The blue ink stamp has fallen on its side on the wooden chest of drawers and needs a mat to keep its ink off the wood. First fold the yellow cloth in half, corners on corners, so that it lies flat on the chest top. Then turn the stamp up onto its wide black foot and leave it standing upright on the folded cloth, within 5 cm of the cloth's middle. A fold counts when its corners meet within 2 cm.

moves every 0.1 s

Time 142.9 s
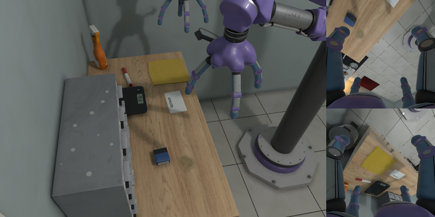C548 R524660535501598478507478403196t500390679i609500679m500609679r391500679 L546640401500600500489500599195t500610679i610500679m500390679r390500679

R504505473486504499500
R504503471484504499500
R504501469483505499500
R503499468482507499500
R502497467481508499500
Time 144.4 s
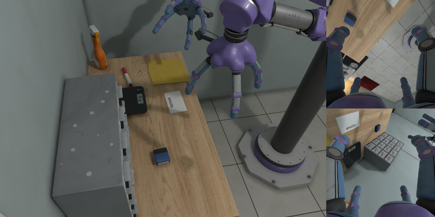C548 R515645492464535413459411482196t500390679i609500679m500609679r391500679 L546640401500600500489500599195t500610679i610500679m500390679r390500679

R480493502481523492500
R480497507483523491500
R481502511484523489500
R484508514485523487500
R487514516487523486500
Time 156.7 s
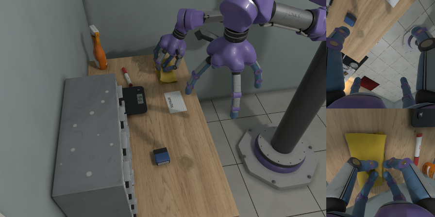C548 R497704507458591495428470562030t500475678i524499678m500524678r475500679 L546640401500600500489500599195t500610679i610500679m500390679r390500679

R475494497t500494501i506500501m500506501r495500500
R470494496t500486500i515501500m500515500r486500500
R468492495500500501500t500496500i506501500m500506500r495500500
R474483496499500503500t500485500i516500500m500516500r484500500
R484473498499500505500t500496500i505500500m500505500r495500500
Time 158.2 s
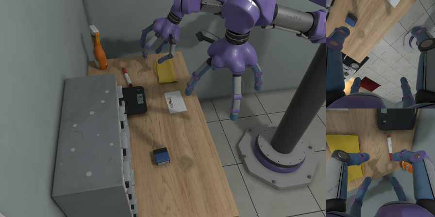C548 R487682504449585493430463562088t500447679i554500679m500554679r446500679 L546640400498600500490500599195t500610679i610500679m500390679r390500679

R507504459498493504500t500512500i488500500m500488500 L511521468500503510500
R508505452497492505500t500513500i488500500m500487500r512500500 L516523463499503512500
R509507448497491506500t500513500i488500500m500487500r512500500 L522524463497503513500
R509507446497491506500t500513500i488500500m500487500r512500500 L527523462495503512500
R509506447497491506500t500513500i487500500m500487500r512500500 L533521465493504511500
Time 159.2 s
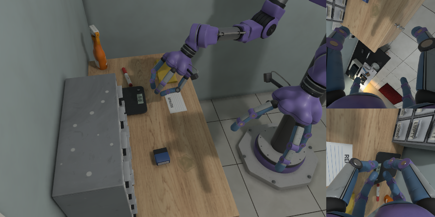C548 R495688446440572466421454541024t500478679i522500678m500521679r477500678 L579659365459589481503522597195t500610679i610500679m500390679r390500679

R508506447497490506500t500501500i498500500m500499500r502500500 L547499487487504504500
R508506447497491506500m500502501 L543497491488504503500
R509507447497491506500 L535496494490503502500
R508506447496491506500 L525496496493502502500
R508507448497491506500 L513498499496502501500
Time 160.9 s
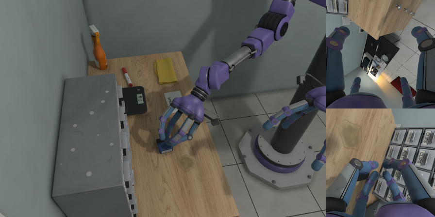C548 R504694390442555439422441521023t500479679i522500679m500521679r479500678 L598657361453582467507541591195t500610679i610500679m500390679r390500679

R500501501
hold
hold
R494504504501500499500t500497499i503500500m500503500r497500500
R489509508503499498500t500495499i505500500m500505500r495500500
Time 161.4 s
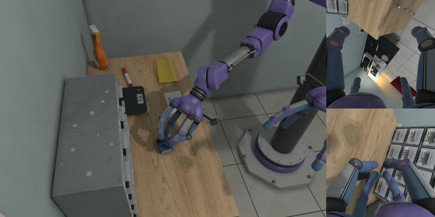C548 R502695391443556440422441520026t500477678i523500678m500522679r477500678 L598657361453582467507541591195t500610679i610500679m500390679r390500679

R488512509503499498500t500496500
R492512507502500498500r497500501
R496512504
R497509502
R500505501
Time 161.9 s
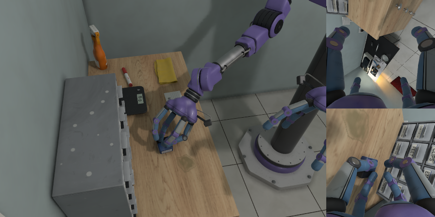C548 R499700394444558441420442518032t500475678i527500679m500526679r474500679 L598657361453582467507541591195t500610679i610500679m500390679r390500679

R501503502501499499500t500499500
R503503504502497499500
R504503507502494498500t500497501
R506502510503490498500r498499500
R507502512504487497500t500496502
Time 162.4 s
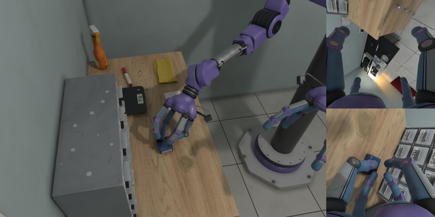C548 R501701397452562438418444508031t500476678i527500679m500526679r474501678 L598657361453582467507541591195t500610679i610500679m500390679r390500679

R509502513504485497500
R509502513504484497500t500495502
R509503513504484497500t500495502
R509502512505484498500t500496502
R508499512504485498500t500501500r500499501
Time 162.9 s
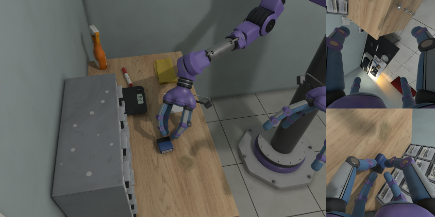C548 R506701403473569432417448480036t500471680i527500679m500526679r473500679 L598657361453582467507541591195t500610679i610500679m500390679r390500679

R508499511504486498500t500502499
R506500510504488498500t500502499
R505498506503491499500
R502493503501495499500
R501490502501499499500t500494500i506500500m500507500r494500500
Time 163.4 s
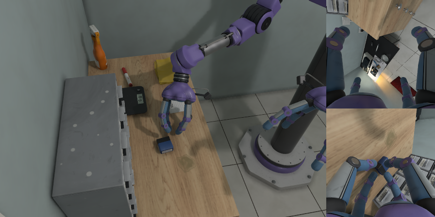C548 R509700407485572432420451465034t500473679i527500679m500526679r473500679 L598657361453582467507541591195t500610679i610500679m500390679r390500679

R501488501502506499500t500492500i509500500m500509500r491500500
R503489501504513498500t500495500i505500500m500506500r494500500
R504489502505519497500t500487500i514500501m500514501r486500500
R504490502506523497500t500495500i506500500m500506500r494500500
R504492502507525497500t500485500i516500500m500516500r484500500
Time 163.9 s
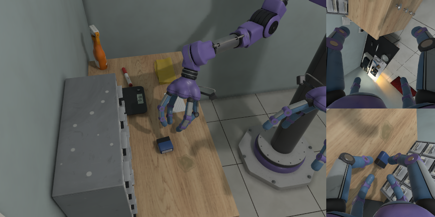C548 R510694409470578445411457487061t500459679i540500679m500540679r460500679 L598657361453582467507541591195t500610679i610500679m500390679r390500679

R503494502507524497500t500496500i505500500m500505500r495500500
R502495502505520497500t500486500i515500500m500515500r485500500
R502496501504515498500t500478500i522500500m500522500r478500500
Rt500475500i525500500m500525500r475500500
R501500500501502500500
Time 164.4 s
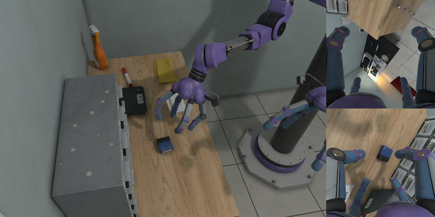C548 R511692410460583460409460508109t500435679i563500679m500563679r437500680 L598657361453582467507541591195t500610679i610500679m500390679r390500679

R500501501
hold
hold
hold
R496500492497503504500t500501500
R491499483494507508500i499500500m500499500r501500500
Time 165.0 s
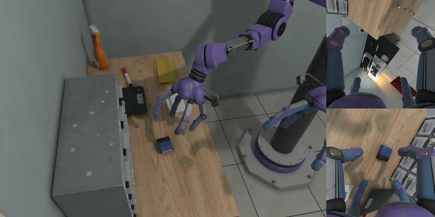C548 R511692410460582460409460509125t500428679i572500679m500572679r428500679 L598657361453582467507541591195t500610679i610500679m500390679r390500679

R489500477491509511500t500504499i494500499m500494499r506500499
R487499474490510512500t500500499i499500500m500499500r500500499
R484502475490511512500t500504500i495500500m500495500r505500500
R480504475491511512500t500501500i499500500m500499500r501500500
R480510480493508510500t500505500i494500500m500494500r507500500
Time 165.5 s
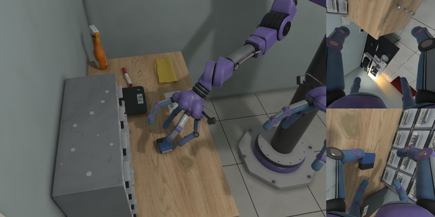C548 R501693396436564458423445534117t500431679i567500679m500568679r432500679 L598657361453582467507541591195t500610679i610500679m500390679r390500679

R482513485495506507500t500501500i501500500m500501500r499500500
R487516491497504504500t500502500i497500500m500497500r503500500
R494516495i500500501m501500500r500500501
R499514499499501501500t500505500i495500500m500495500r504500500
R501508501t500501500i499500500m500499500r501500500
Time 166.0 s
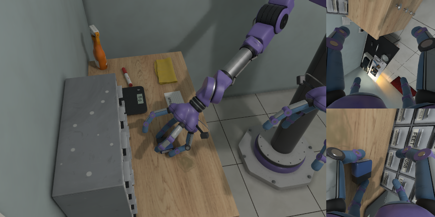C548 R495700392429557460430442541111t500435679i565500679m500565679r435500679 L598657361453582467507541591195t500610679i610500679m500390679r390500679

R502504501500500500500t500504500i494500499m500494500r506500499
R502502501t500504500i495500500r505500500
R502503501t500510500i495500500m500495500r505500500
R501503501t500505500i495500500m500495500r504500500
R501503501t500506500i495500500m500495500r505500500
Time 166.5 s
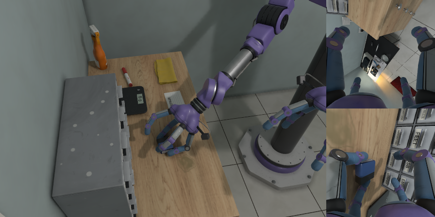C548 R496702392429557460430442541096t500444679i558500679m500559679r442500679 L598657361453582467507541591195t500610679i610500679m500390679r390500679

R501503501t500504500i495500500m500495500r505500500
Rt500504500i495500500m500495500r505500500
R501501500t500499500i495500500m500495500r500499500
Ri495500500m500490500r499499500
Ri495500500m500495500
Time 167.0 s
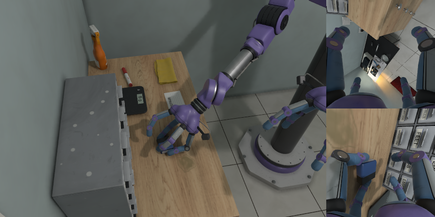C548 R497703393429557460430442541085t500446678i551500679m500550679r445501679 L598657361453582467507541591195t500610679i610500679m500390679r390500679

Ri495500500m500495500
Ri495500500m500497500
Rt500501500i499500499r502499499
Rt500504499i496500498m500494498r507499498
Rt500507499i492500497m500491497r511499498
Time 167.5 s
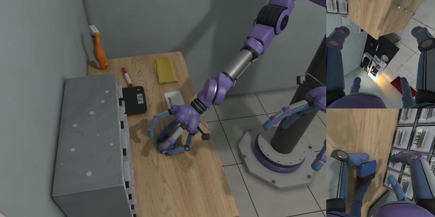C548 R497703393429558460430442541078t500447678i545500678m500544678r446501678 L598657361453582467507541591195t500610679i610500679m500390679r390500679

Rt500507498i491500497m500490496r512499497
Rt500508498i492500498m500492498r511498498
R500496500t500508498i495500499m500495499r510495498
R500491500
R500486500r509493498
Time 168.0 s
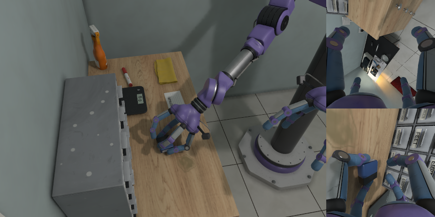C548 R497701393429557460430442541064t500450678i535500675m500533675r450504678 L598657361453582467507541591195t500610679i610500679m500390679r390500679

R500484500
R500489499
Rr510492498
R500500500
hold
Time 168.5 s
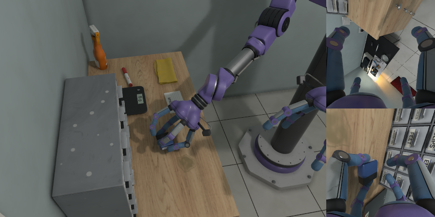C548 R497697393429558460430442541063t500450678i535500675m500533675r450504678 L598657361453582467507541591195t500610679i610500679m500390679r390500679

R500499502
R497496510500499500500
R494492520500497500500r509491497
R491488530500496500500
R489486537500495500500
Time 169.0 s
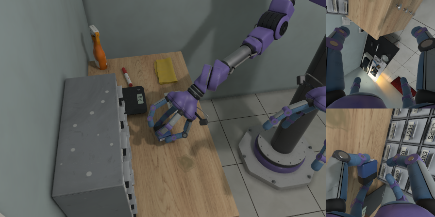C548 R495694400430558457428442539064t500450678i535500675m500533675r450504678 L598657361453582467507541591195t500610679i610500679m500390679r390500679

R489485542500494500500
R488486545500493500500
R487488546500493501500
R486489547500494501500
R486491548500494500500
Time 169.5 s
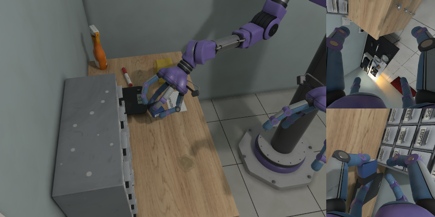C548 R488686426436557449424442530064t500450678i535500675m500533675r450503678 L598657361452582468507540591195t500610679i610500679m500390679r390500679

R486492548500494500500
R486494548500493500500
R486496548500493500500
R485497548500493500500
R486499548500494499500
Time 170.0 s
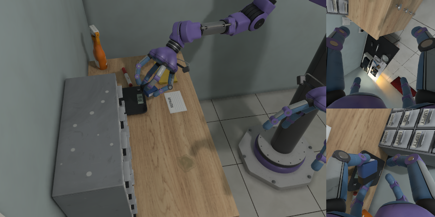C548 R482684449442557442422441521064t500450678i535500675m500533675r450503678 L598657361452582468507541591195t500610679i610500679m500390679r390500679

R486500548500494499500
R486502548500493500500
R486504548500493500500
R487505548499493500500
R487507548500494500500
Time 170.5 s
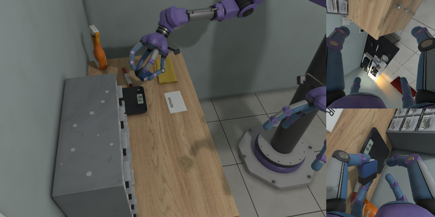C548 R475685474450557435419442511064t500450678i535500675m500533675r450503678 L598657361452582468507541591195t500610679i610500679m500390679r390500679

R487508547500494500500
R487509546500493500500
R487511546500493500500
R487513546500494500500
R488515543500495500500
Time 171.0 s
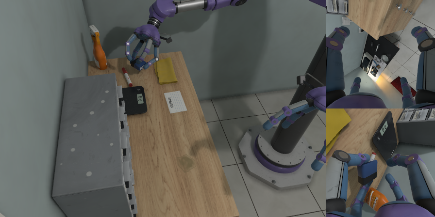C548 R468691501458557429419442501064t500450678i535500675m500533675r450503678 L598657361453582467507541591195t500610679i610500679m500390679r390500679

R490518536500496500500
R492520526500497500500
R496521514501498500500
R498518505
R500514500
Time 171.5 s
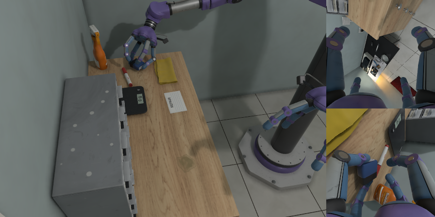C548 R465701511462557428419442497064t500450678i535500675m500533675r450503678 L598657361453582467507541591195t500610679i610500679m500390679r390500679

R500508500
hold
R500501500
hold
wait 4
R500499500
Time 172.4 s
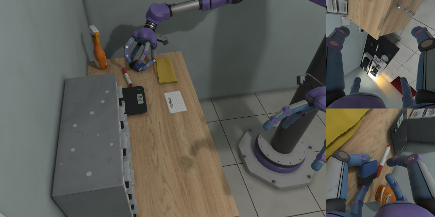C548 R465703511461558428419442497064t500450678i535500675m500533675r450503678 L598657361453582467507541591195t500610679i610500679m500390679r390500679

hold
hold
hold
R500500499499499499500t500504499r505496499
R499500499t500501500r501500500
R499498498t500498500i502500500m500502500r498500500
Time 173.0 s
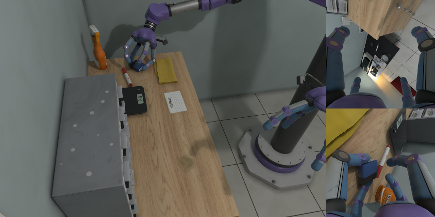C548 R465702510462557427418442497064t500449678i535500675m500533675r449504678 L598657361453582467507541591195t500610679i610500679m500390679r390500679

R499495497t500499500i501500500m500501500r500499500
R498492496t500497500i503500500m500503500r498499500
R498490498t500500499i501500500m500501500r500499500
R501483502t500486500i521500502m500523502r486498500
R504476506500502500500t500493501i517500503m500519503r493498500
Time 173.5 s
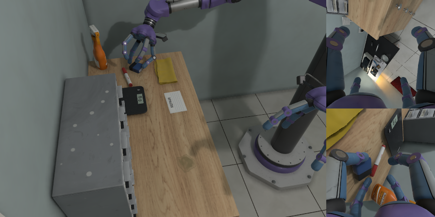C548 R465697510462557427418442497075t500444678i540500675m500538676r445503679 L598657361453582467507541591195t500610679i610500679m500390679r390500679

R505476507500509500500t500483501i527500503m500528503r483498500
R507481504500516499500t500491500i520500502m500521502r490498500
R508489500500520499500t500493500i515500501
R507495497500521500500
R506500496499522500500i504500500m500504500
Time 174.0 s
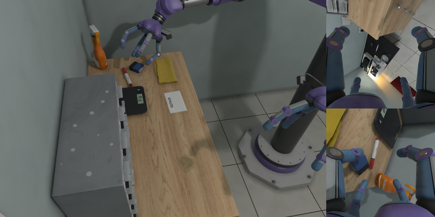C548 R468689511442559444421443523120t500429679i569500679m500569679r430500679 L598657361453582467507541591195t500610679i610500679m500390679r390500679

R506501496499522500500
R505501496500522500500
R505501496500522499500
R505501496500523499500
R505501497501525499500t500499500i501500500r499500500
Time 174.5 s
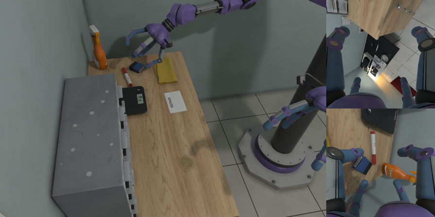C548 R470689510425559471436444553122t500429679i571500679m500571679r430500679 L598657361453582467507541591195t500610679i610500679m500390679r390500679

R504501496501526500500
R504501496501527500500
R505501496501528499500
R505501495501529499500i501500500m500501500r499500500
R504502495501528499500
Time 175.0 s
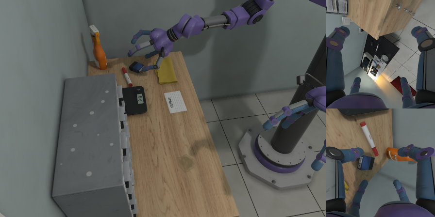C548 R472690509420560510468445577123t500429679i571500679m500571679r429500679 L598657361453582467507541591195t500610679i610500679m500390679r390500679

R504502495501527499500
R504501495501526499500
R504501495501523499500
R503501496501518499500
R502501497501511499500
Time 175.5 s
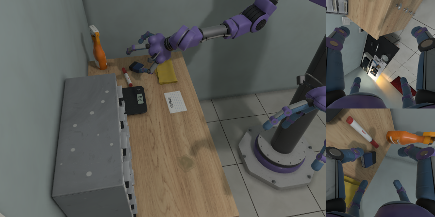C548 R474690509430560538498444583124t500429679i572500679m500571679r428500679 L598657361453582467507541591195t500610679i610500679m500390679r390500679

R501500498501505499500
hold
hold
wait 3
R500501501
hold
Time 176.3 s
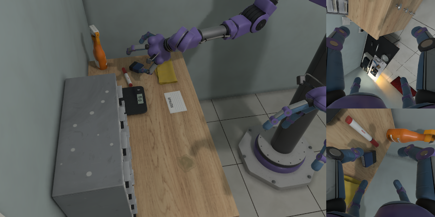C548 R475690508432560542501444583124t500429679i572500679m500571679r428500679 L598657361453582467507541591195t500610679i610500679m500390679r390500679

R500501501
hold
hold
R492506503500501500500i499500500m500499500r501500500
R485513507500503500500t500504500i494500500m500494500r506500500
R482519509500503500500t500505500i495500500m500495500r505500500
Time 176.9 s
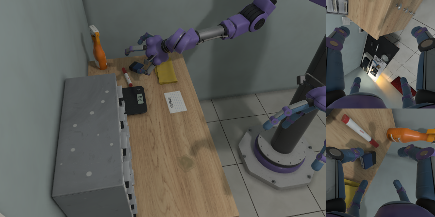C548 R471693510433560544503444583122t500429679i570500679m500570679r430500679 L598657361453582467507541591195t500610679i610500679m500390679r390500679

R484521508500502500500t500505500i495500500m500495500r505500500
R488519507t500505500i495500500m500495500r505500500
R492515505t500505500i495500500m500495500r505500500
R497508502t500505500i495500500m500495500r505500500
R500504500t500505500i495500500m500495500r510500500
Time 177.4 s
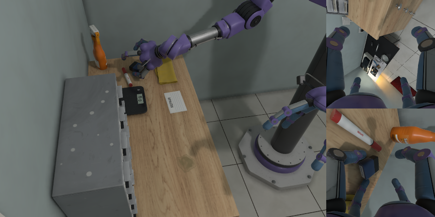C548 R466701513434560545505444582106t500438679i563500679m500563679r437500679 L598657361453582467507541591195t500610679i610500679m500390679r390500679

R502503499t500505500i495500500m500495500r505500500
R502503499t500510500i490500500m500489500r509500500
R502503499t500505500i495500500m500495500r505500500
R501503499t500505500i490500500m500494500r505500500
R501502499t500505500i495500500m500494500r505500500
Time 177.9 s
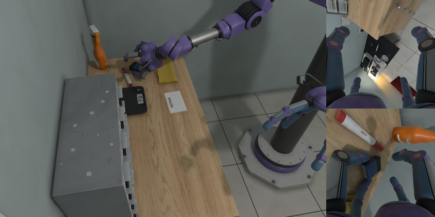C548 R467703513434560545504444583087t500447679i554500679m500554679r447500679 L598657361453582467507541591195t500610679i610500679m500390679r390500679

R502502499t500505500i495500500r505500500
Rt500510500i495500500m500490500r510500500
Rt500499500i495500500m500494500r499499500
Ri495500500m500494500
Ri495500500
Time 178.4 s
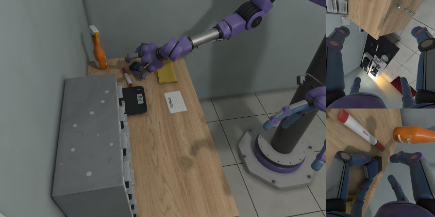C548 R467703512434560545504444582073t500451679i545500679m500544679r449501679 L598657361453582467507541591195t500610679i610500679m500390679r390500679

Rt500504499i498500499m500497499r505499499
Rt500508499i495500498m500494498r510500498
Rt500511498i491500497m500490496r514500497
Rt500510497i491500497m500490496r514498496
Rt500509497m500492497r514495496
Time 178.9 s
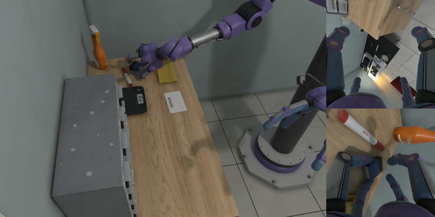C548 R467703512434560545504444583059t500455679i536500676m500534676r453505678 L598657361453582467507541591195t500610679i610500679m500390679r390500679

R500496500i496500499m500496499r512493497
R500491500r511492497
R500485500i499500500r511491497
R499479500
R499476500
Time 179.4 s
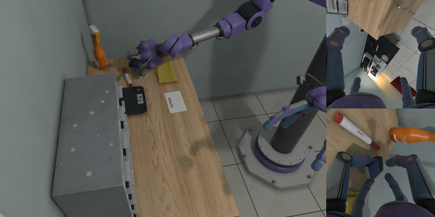C548 R467697512434560545504444583055t500455678i533500675m500530675r454506678 L598657361453582467507541591195t500610679i610500679m500390679r390500679

R500476500
R500485500
hold
R500500500r511490497
hold
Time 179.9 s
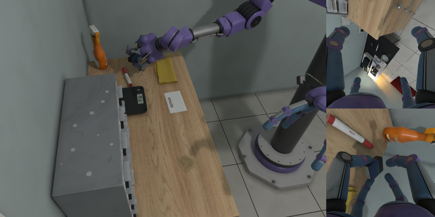C548 R467691513434560545504444583055t500455678i533500675m500530675r454506678 L598657361453582467507541591195t500610679i610500679m500390679r390500679

R501500500501500500500
R503498499504496497500
R505496499507491493500
R508495500511487490500
R510496500514483488500
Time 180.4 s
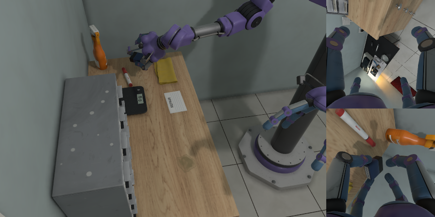C548 R469690512434561543493438578055t500455678i533500675m500530675r454505678 L598657361453582467507541591195t500610679i610500679m500390679r390500679

R511496499515481487500r512489497
R511496499515481487500
R511497499515481487500
R511497499515481488500
R511497499515481488500
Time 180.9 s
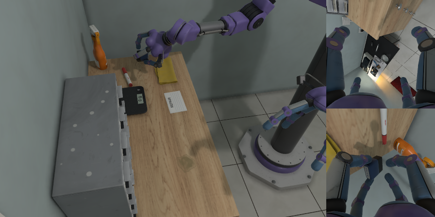C548 R475688511435566537451426545056t500455678i533500675m500530675r453504679 L598657361453582467507541591195t500610679i610500679m500390679r390500679

R510497500515480488500
R510498500514479489500
R511498500514479490500
R511499499515480490500
R510499498515479490500
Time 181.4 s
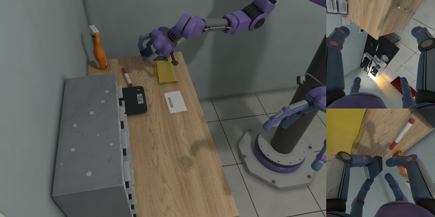C548 R481687511435569531427431501056t500455678i533500675m500530675r453504679 L598657361453582467507541591195t500610679i610500679m500390679r390500679

R510499499515479490500
R511499499514479491500
R511500499514478491500
R510501500514478491500
R510501500514478492500
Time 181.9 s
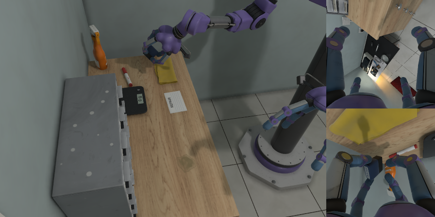C548 R487687510436573524426450455056t500455678i533500675m500530675r453504679 L598657361453582467507541591195t500610679i610500679m500390679r390500679

R510502499514478493500
R510502499514478493500
R510501499514477493500
R511502499514477493500
R510502499514477494500
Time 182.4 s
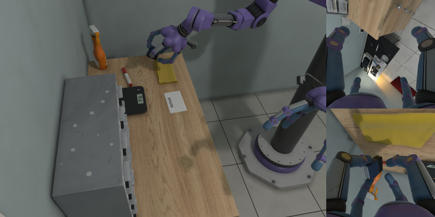C548 R492688509437576517449476418056t500455678i533500675m500530675r453504679 L598657361453582467507541591195t500610679i610500679m500390679r390500679

R510503499514477495500
R510503500514477495500
R510504500513477495500
R510504499513477495500
R510504499513476496500
